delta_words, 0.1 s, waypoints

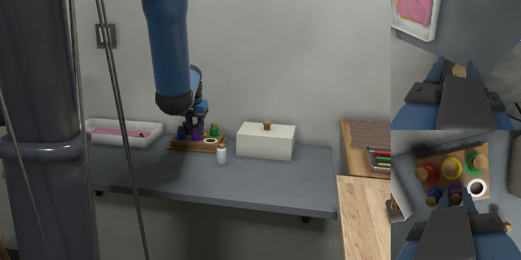R -5 492 1423, 7 97 25, 96 0 -28, 31. L -516 407 1369, 6 98 20, -10 20 -97, 56. Base. Camera 1360, 0 33 95, 100 1 0

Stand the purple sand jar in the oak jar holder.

R down 2 tipaway 0 close 10 L right 1 away 1 B500500500
